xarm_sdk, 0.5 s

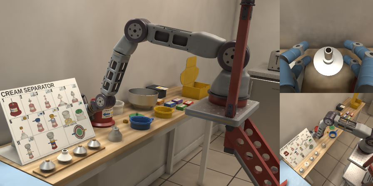R 919 116 29, 82 0 -57, 0 -100 0, 71, tips 18 -44 147, 18 44 147, -18 45 146, -18 -44 147. Base. Camera -212 1382 624, 49 -84 -25, -85 -52 8
arm.set_servo_cartesian([919.4, 116.0, 28.6, 179.9, -55.2, 0.0])
arm.set_gripper_position(481)
arm.move_thumb(18.4, -43.7, 146.6)
arm.move_index(18.4, 43.8, 146.6)
arm.move_middle(-18.4, 44.6, 146.4)
arm.move_ring(-18.4, -43.8, 146.6)
base.move(0.0, 0.0, 0.0)

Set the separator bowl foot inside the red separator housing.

arm.set_servo_cartesian([918.5, 115.6, 27.1, 179.9, -55.2, 0.0])
arm.set_gripper_position(382)
arm.move_thumb(18.4, -37.3, 146.7)
arm.move_index(18.4, 34.8, 146.6)
arm.move_middle(-18.4, 37.8, 146.4)
arm.move_ring(-18.4, -34.8, 146.6)
base.move(0.0, -0.1, 0.0)
